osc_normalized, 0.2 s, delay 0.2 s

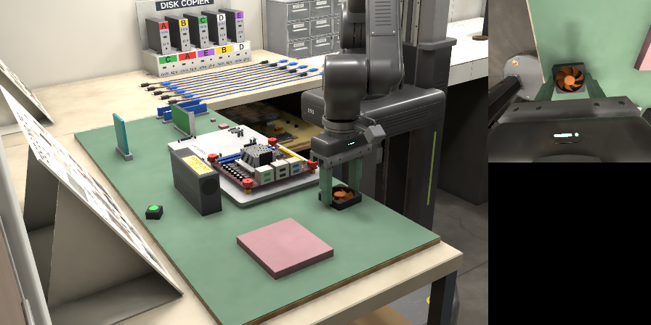R 406 335 31, 0 0 -100, 100 6 0, 59. Base. Camera 966 997 483, -43 -80 -41, -87 50 -6

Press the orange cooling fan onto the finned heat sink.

[0.014, -0.036, 0.131, 0.000, 0.000, 0.000, 0.11, 0.000, 0.000, 0.000]
